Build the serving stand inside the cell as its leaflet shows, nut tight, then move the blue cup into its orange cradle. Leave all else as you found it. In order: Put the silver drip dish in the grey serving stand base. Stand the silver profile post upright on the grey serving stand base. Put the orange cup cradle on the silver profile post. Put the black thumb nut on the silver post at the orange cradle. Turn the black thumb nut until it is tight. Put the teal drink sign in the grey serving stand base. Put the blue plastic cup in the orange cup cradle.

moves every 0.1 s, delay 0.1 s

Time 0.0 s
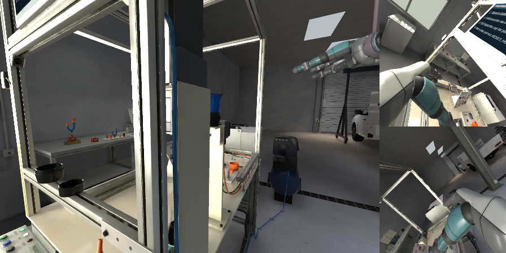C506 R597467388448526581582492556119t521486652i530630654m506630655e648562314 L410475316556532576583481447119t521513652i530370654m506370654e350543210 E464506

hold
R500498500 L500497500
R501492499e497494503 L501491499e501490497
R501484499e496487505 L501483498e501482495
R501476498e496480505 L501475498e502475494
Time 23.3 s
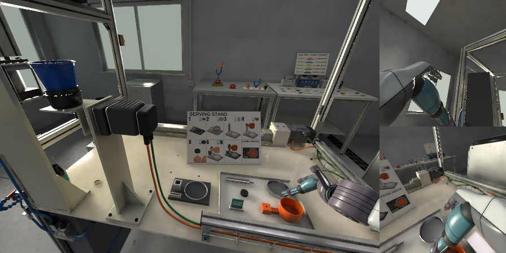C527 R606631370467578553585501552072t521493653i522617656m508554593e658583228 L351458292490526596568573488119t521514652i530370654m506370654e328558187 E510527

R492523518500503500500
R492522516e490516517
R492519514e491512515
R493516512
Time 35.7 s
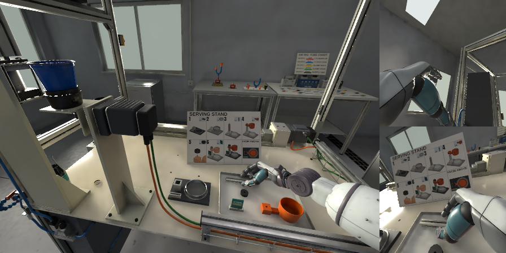C527 R563644392431570515522500598019t522531653i523586654m509554593e645590256 L351458292490526596568573488119t521514652i530370654m506370654e328559187 E510527

R497504501
hold
hold
R500500500
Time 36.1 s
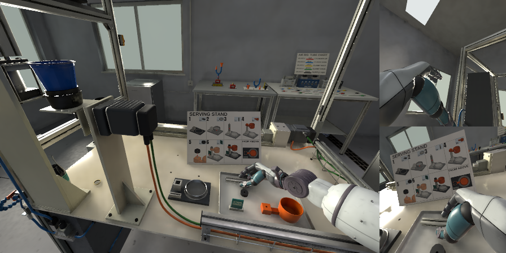C527 R562644392431570516522500598018t522531653i523585654m509554593e645590257 L351458292490526596568573488119t521514652i530370654m506370654e328559187 E510527

Rt500501500i499500500
Rt500504500i500497500
hold
Rt500504500i501496500
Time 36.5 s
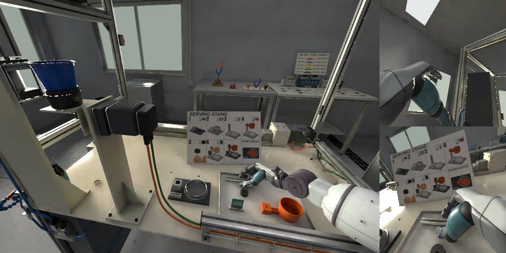C527 R562644392431570516522500598014t522534653i523583654m509554593e645590257 L351458292490526596568573488119t521514652i530370654m506370654e328559187 E510527

Ri500496500
Rt499503500
Ri500496500
Rt500503500i501496500
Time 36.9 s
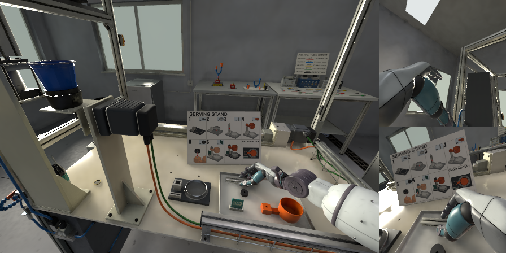C527 R562644392431570515522500598009t521537653i523579655m509554593e645590257 L351458292490526596568573488119t521514652i530370654m506370654e328559187 E510527

Rt500503500i500496500
Rt500503500i500496500
Rt500501500i500498500
Rt501507498i501493498m500500497
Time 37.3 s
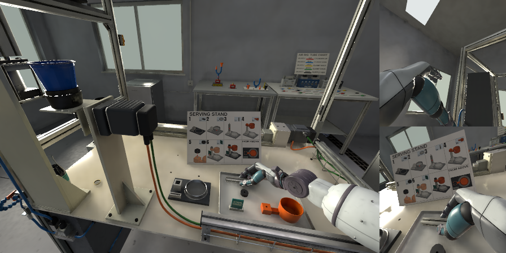C527 R562644392431570516522500598006t521538653i524576655m509554593e645590257 L351458292490526596568573488119t521514652i530370654m506370654e328559187 E510527

Rt501513496i502487495m500499496
Rt501515496i502486495m500499496
Rt501516495i502485495m500500496
Rm500500496
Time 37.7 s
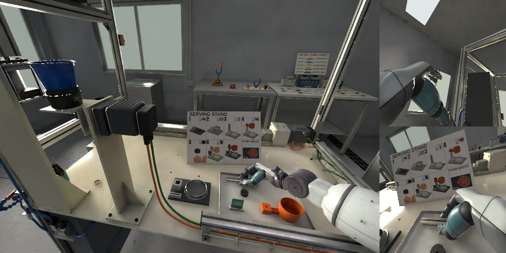C527 R562644392431570515522500598004t521540653i524575654m509554588e645590257 L351458292490526596568573488119t521514652i530370654m506370654e328559187 E510527

Rm500500496
Rt502515496m500500496
hold
R500499500m500500496
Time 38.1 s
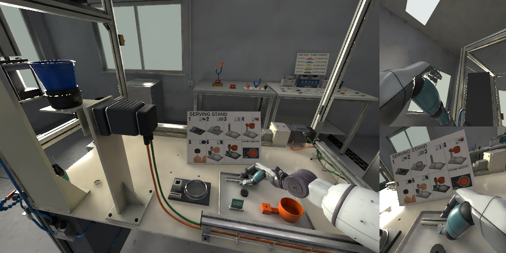C527 R562644392431570515522500598004t521540653i524575654m509554583e645590257 L351458292490526596568573488119t521514652i530370654m506370654e328559187 E510527

R500493500
R500485500500499499500
R498473500502498498500m500501498
R495464499504495497500
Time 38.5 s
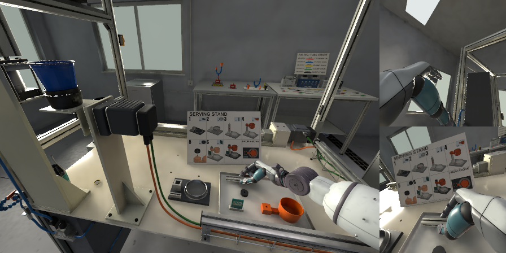C527 R562639392431571515521499598004t521540653i524575654m509554580e645588257 L351458292490526596568573488119t521514652i530370654m506370654e328559187 E510527

R488460498509489495500
R481461497513484493500e503484506
R475465497517479491500e500487509
R473469497519477490500e497493511
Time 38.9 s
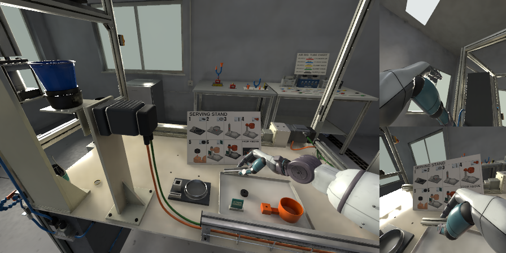C527 R555623391436575514499481598004t521540653i524575654m509555579e647582259 L351458292490526596568573488119t521514652i530370654m506370654e328559187 E510527

R472474497519476491500e491509510
R473477497519476492500e485523510
R474480497518475492500e481527512
R473482497518474493500e479524517
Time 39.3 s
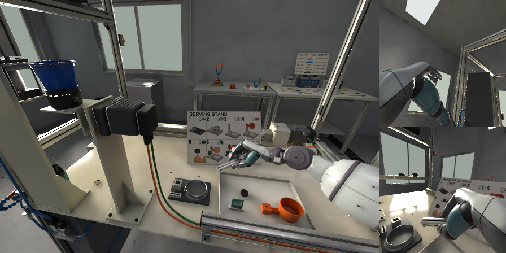C527 R544614389442580514462459583004t521540653i524575654m509555579e642588263 L351458292490526596568573488119t521514652i530370654m506370654e328559187 E510527

R471482497519473493500e476520521
R471485496519472493500e474517524
R471486496518472494500e472513527
R471488496517472494500
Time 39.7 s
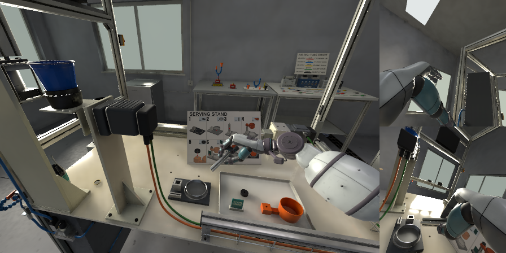C527 R532607388445583513431446548004t521540653i524575654m509555579e632595272 L351458292490526596568573488119t521514652i530370654m506370654e328558187 E510527

R471489497517472494500
R471492497518472494500
R471494497518472494500e468496533
R471496496517472494500e468491533
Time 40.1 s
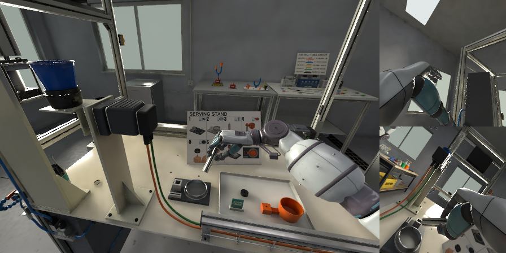C527 R521603386447584514416446502004t521540653i524575654m509555579e619596285 L351458292490526596568573488119t521514652i530370654m506370654e328558187 E510527

R471497496517472494500e467489533
R471500496517471495500e465489532
R471501496517471495500
R471502496517472495500
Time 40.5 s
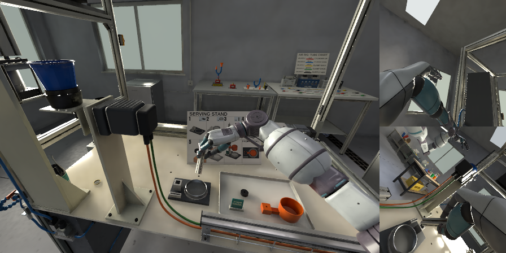C527 R509602384446583513421457456004t521540653i524575654m509555579e605592297 L351458292490526596568573488119t521514652i530370654m506370654e328558187 E510527

R472505496518472495500
R472507496518472495500e466484524
R472510496519472496500e470480522
R472512496519473496500e472482519
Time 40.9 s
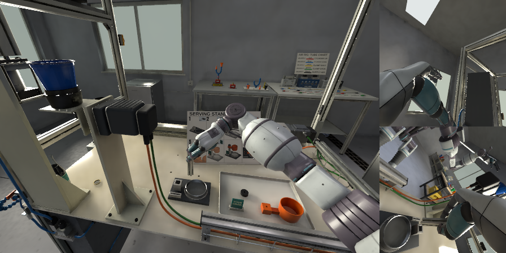C527 R497605383445582514446477419004t521540653i524575654m509555579e591587307 L351458292490526596568573488119t521514652i530370654m506370654e328558187 E510527

R473515496518474497500e472488516
R475517496518475498500e474493512
R481515497515481499500
R487511498510487499500
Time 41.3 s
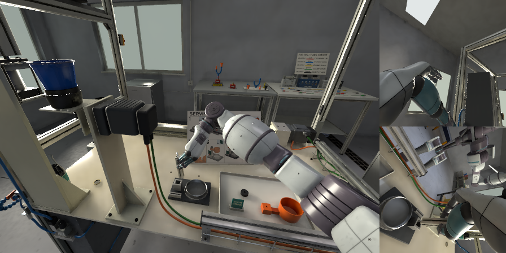C527 R487611381442580515477501403004t521540653i524575654m509555579e582584311 L351458292490526596568573488119t521514652i530370654m506370654e328558187 E510527

R493506499505493499500
hold
hold
hold
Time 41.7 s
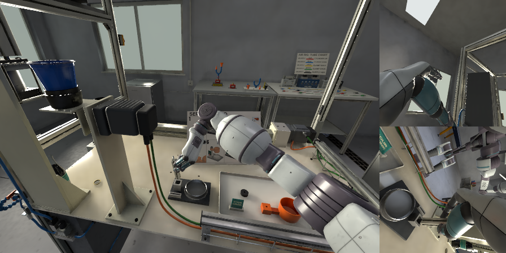C527 R485613381441580515483505402004t521540653i524575654m509555579e579583312 L351458292490526596568573488119t521514652i530370654m506370654e328558187 E510527

R501502499500501500500
R501505498501502500500
R501507498501502500500
R501508498501502500500
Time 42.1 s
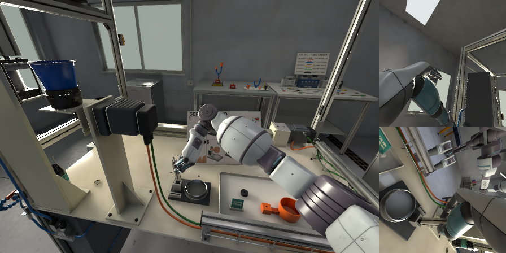C527 R485615381442580516481506402004t521540653i524575654m509555579e581585311 L351458292490526596568573488119t521514652i530370654m506370654e328558187 E510527

R500507499
R500505499
hold
hold
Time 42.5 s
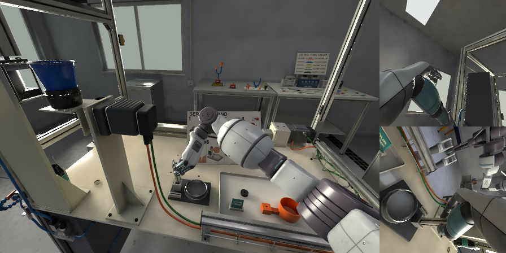C527 R486617380442580517480507402004t521540653i524575654m509555579e581586310 L351458292490526596568573488119t521514652i530370654m506370654e328558187 E510527

hold
R500501500
hold
R500502500
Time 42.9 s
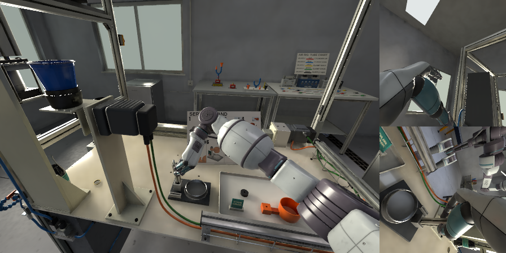C527 R485617380442580517480507402004t521540653i524575654m509555579e581586310 L351458292490526596568573488119t521514652i530370654m506370654e328558187 E510527

R500502500
R500503500
R500502500
R500502500
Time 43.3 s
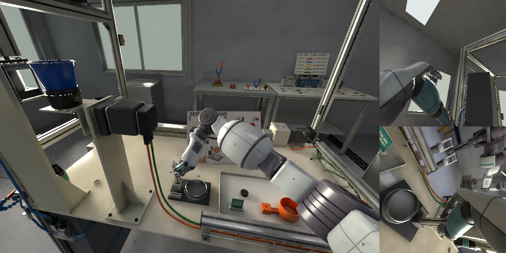C527 R486618380442580517480507402004t521540653i524575654m509555579e581587310 L351458292490526596568573488119t521514652i530370654m506370654e328558187 E510527

R500502500
R500503500
R500500500t503515496m500501500
hold
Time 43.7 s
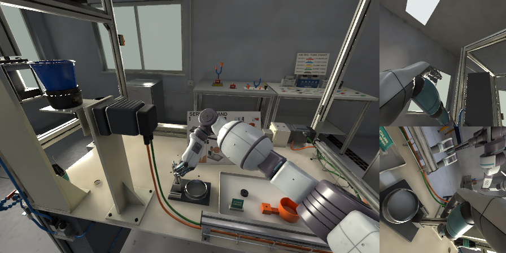C527 R486618380442579517480507402004t521540653i524575654m509555579e581587310 L351458292490526596568573488119t521514652i530370654m506370654e328558187 E510527

hold
hold
hold
hold
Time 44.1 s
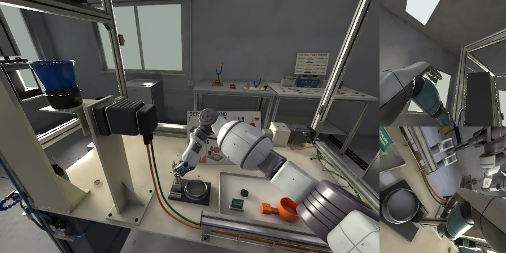C527 R485618380442580517480507402005t521540653i524575654m509556579e581587310 L351458292490526596568573488119t521514652i530370654m506370654e328558187 E510527

R500500500
R500499500
R499499499
R498499498
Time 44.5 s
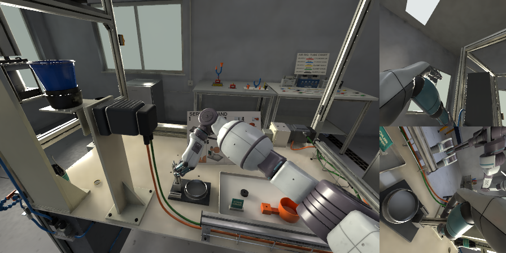C527 R485618380442580517480507402005t521540653i524575654m509556579e581587310 L351458292490526596568573488119t521514652i530370654m506370654e328558187 E510527

R496500497
R496500497
R497500498499500502500
R501501501497500504500
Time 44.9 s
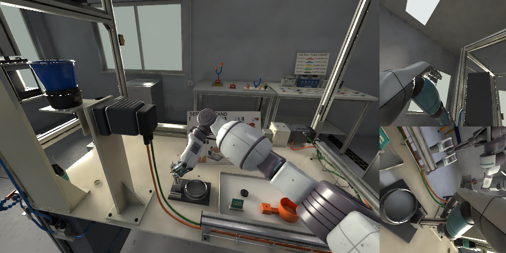C527 R484618379441579517480506402005t521540653i524575654m509556579e581588310 L351458292490526596568573488119t521514652i530370654m506370654e328558187 E510527

R504502503496500506500
R506503504495500507500
R506504504495500507500
R504504503496500506500
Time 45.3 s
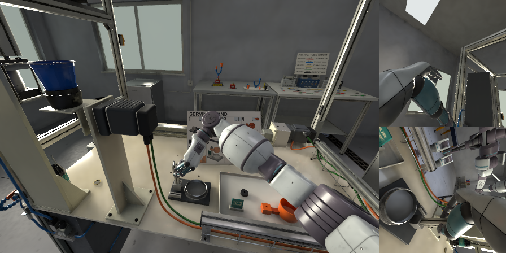C527 R486619380434574512480498402004t521540653i524575654m509556579e580591309 L351458292490526596568573488119t521514652i530370654m506370654e328558187 E510527

R504504503497500504500
R504504503498500503500
R504504503498500503500
R502505502
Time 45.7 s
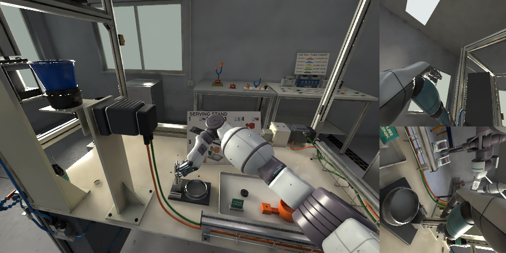C527 R487621381430571509480493402005t521540653i524575654m509556579e579592309 L351458292490526596568573488119t521514652i530370654m506370654e328558187 E510527

R501505501
R500505500
R501506500
R501506500
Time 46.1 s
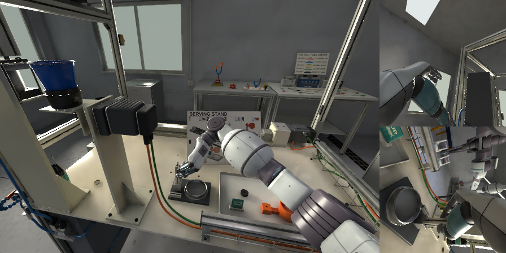C527 R488623382430571509480493402005t521540653i524575654m509556579e579594308 L351458292490526596568573488119t521514652i530370654m506370654e328558187 E510527

R500506500
R500506500
R500506500
R500505500
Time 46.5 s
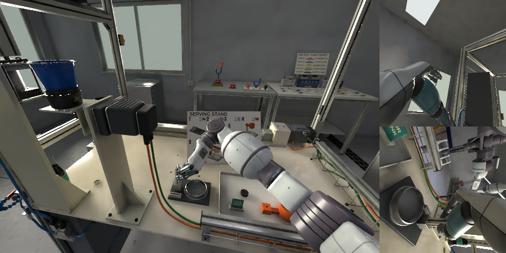C527 R488625382430571509480493402005t521540653i524575654m509556579e578595308 L351458292490526596568573488119t521514652i530370654m506370654e328558187 E510527

R500505500
hold
R501502500
R501502500
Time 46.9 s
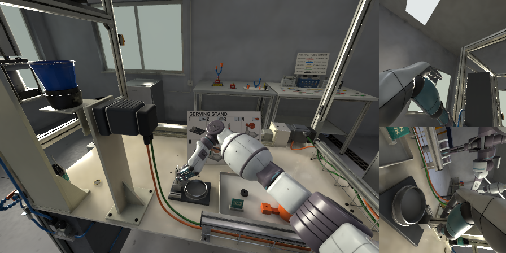C527 R487627382430571509480493402005t521540653i524575654m509556579e578595308 L351458292490526596568573488119t521514652i530370654m506370654e328558187 E510527

R500503500
hold
hold
R500500500
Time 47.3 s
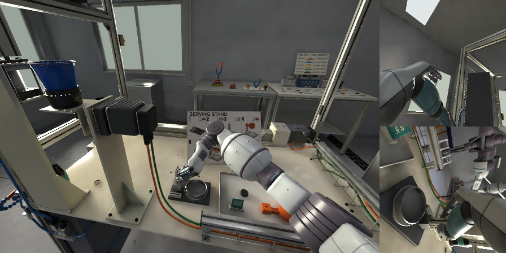C527 R487627382430571509480493402004t521541653i524575654m509556579e578595308 L351458292490526596568573488119t521514652i530370654m506370654e328558187 E510527

hold
hold
hold
hold
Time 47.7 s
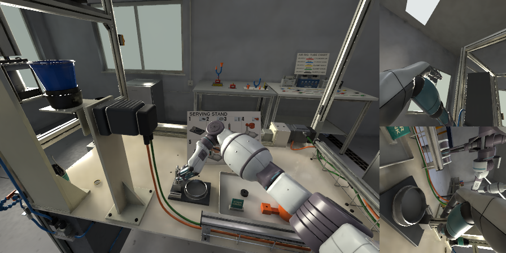C527 R487627382430571509480493402004t521540653i524575654m509556579e578595308 L351458292490526596568573488119t521514652i530370654m506370654e328558187 E510527

R500500500
hold
hold
hold
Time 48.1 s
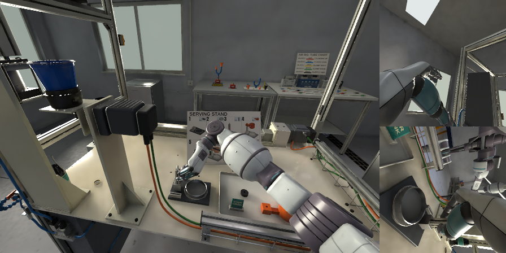C527 R487627382430571509480493402004t521540653i524575654m509556579e578595308 L351458292490526596568573488119t521514652i530370654m506370654e328558187 E510527

Rt502508498i501493498
Rt499500500i500499500
Rt500499500i500501500
hold
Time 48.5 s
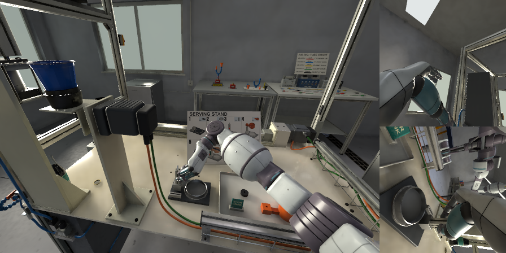C527 R487627382430571509480493402007t521539653i524577655m509556579e578595308 L351458292490526596568573488119t521514652i530370654m506370654e328558187 E510527

Rt501500500i500501500
Rt501499500
Rt500495500i499505500m500500501
Rt500491500i499509500m500501504
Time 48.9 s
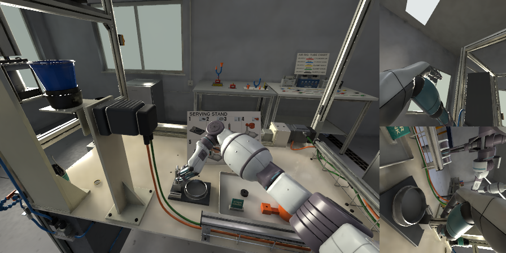C527 R487627382430571509480493402010t521537653i523579655m509556579e578595308 L351458292490526596568573488119t521514652i530370654m506370654e328558187 E510527

Rt500493500i499507500m500499508
Rm500500507
Rm500500505
hold
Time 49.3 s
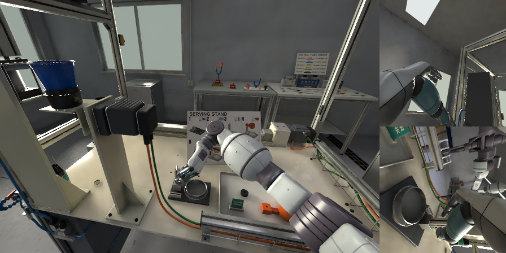C527 R487627382430571509480493402020t521530653i522586655m509556587e578595308 L351458292490526596568573488119t521514652i530370654m506370654e328558187 E510527

Rm499500503
hold
Rm500500503
Rm500500502
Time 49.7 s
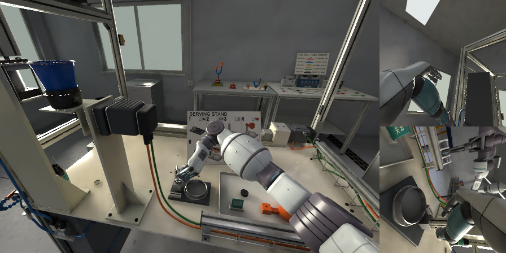C527 R487627382430571509480493402020t521530653i522586655m508555590e578595308 L351458292490526596568573488119t521514652i530370654m506370654e328558187 E510527

Rm500500502
R503498500t500497500i499503500m500499502
R507495500t500493500i499507500
R515488499499502500500t500490500i499510500
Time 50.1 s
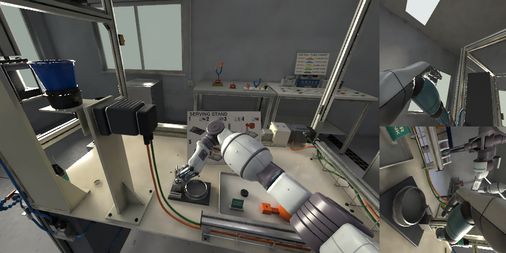C527 R489626381430571509480493402024t521527653i522589655m509555593e579595307 L351458292490526596568573488119t521514652i530370654m506370654e328558187 E510527

R524480496496504500500t500489500i499511500
R532475493492508499500t501489500i500511500
R538474491486514497500t500489500i500510500e535497487
R541476490481520497500t500489500i500510500e541499482
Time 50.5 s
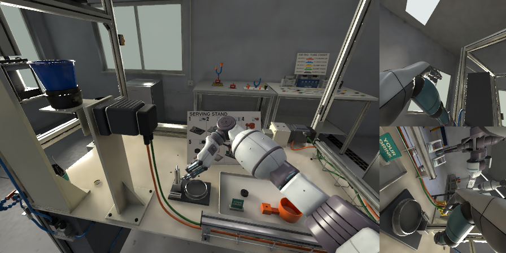C527 R501617379433574510468483407045t521514653i521603655m509554593e590595304 L351458292490526596568573488119t521514652i530370654m506370654e328559187 E510527

R543478489478523497500t500489500i500510500e544503477
R544483488477525498500t500489500i500511500e546506471
R544486488477526498500t500489500i500511500e547506467
R544488488478527499500t500489500i500510500e548505462
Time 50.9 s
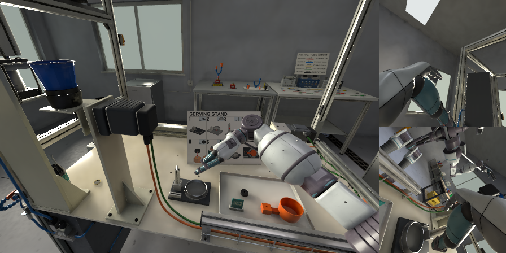C527 R519609374441580509437460433067t521499653i521618655m509554593e609595293 L351458292490526596568573488119t521514652i530370654m506370654e328559187 E510527

R544490488479528500500e548504458
R545492487479528500500
R546494487480529500500i500501500
R545497487480529501500
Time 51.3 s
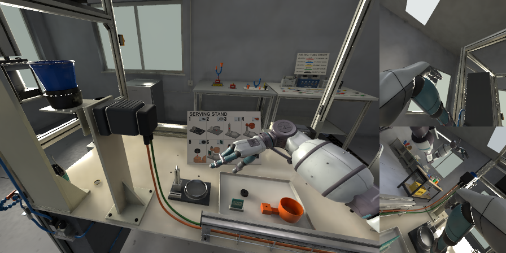C527 R538606369446584508417448478076t521492653i521622655m509554593e629596275 L351458292490526596568573488119t521514652i530370654m506370654e328559187 E510527

R545498487481529501500e543491449
R545499488481529502500e542485448
R545500488482529502500
R545503487482530502500
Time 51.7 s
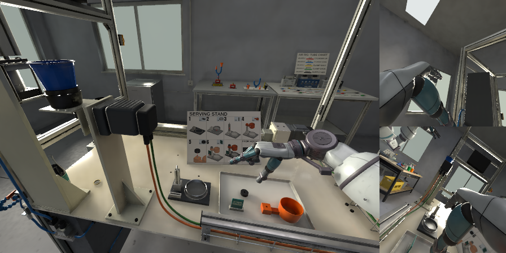C527 R556605364448585508419448528077t521492653i521624654m509554593e646590254 L351458292490526596568573488119t521514652i530370654m506370654e328558187 E510527

R545504487482530502500
R545505487483530503500e529471448
R545508487483529503500e525468452
R546509488483529503500e521467455
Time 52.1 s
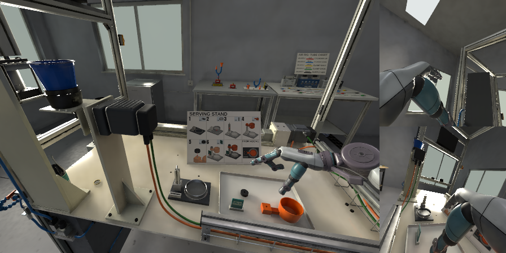C527 R575607359448585508443459571077t521492653i521624654m509554593e658579233 L351458292490526596568573488119t521514652i530370654m506370654e328558187 E510527

R545511488482529503500
R545513488482530504500
R545516487482530505500
R544518487483528505500
